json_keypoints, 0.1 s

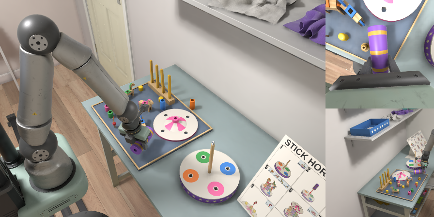R 370 -66 856, 18 10 -98, 50 -87 0, 43. Camera 55 -749 1708, 40 63 -67, 83 -56 -3
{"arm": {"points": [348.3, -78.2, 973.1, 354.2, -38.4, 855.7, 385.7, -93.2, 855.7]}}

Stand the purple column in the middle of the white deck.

{"arm": {"points": [348.3, -78.2, 992.7, 356.7, -42.8, 875.3, 383.2, -88.7, 875.3]}}
